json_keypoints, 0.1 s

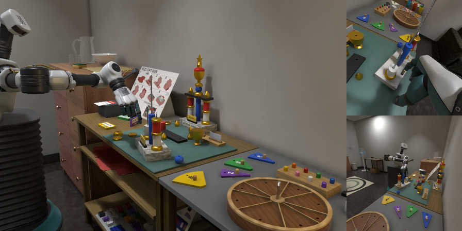R 483 -587 852, 24 -2 -97, -11 -99 -1, 51, tips 15 2 125, 15 92 125, 6 44 74, -10 40 66, -22 39 59. Base. Camera -128 -1699 1210, 57 78 -27, 81 -59 0
{"arm": {"points": [454.2, -584.1, 968.8, 487.3, -551.6, 852.6, 479.4, -621.9, 852.2], "thumb": [14.7, 1.9, 124.6], "index": [14.9, 91.6, 125.1], "middle": [6.3, 43.8, 74.3], "ring": [-10.3, 40.5, 66.0], "little": [-21.6, 39.2, 59.3]}, "base": [0.0, 0.0, 0.000]}

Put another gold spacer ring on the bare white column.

{"arm": {"points": [464.8, -537.8, 944.8, 500.6, -502.2, 830.3, 500.2, -573.2, 830.1], "thumb": [14.6, 1.8, 124.6], "index": [15.0, 92.0, 125.1], "middle": [6.3, 43.8, 74.4], "ring": [-10.3, 40.5, 65.7], "little": [-21.0, 39.6, 59.0]}, "base": [0.1, -0.2, 0.000]}
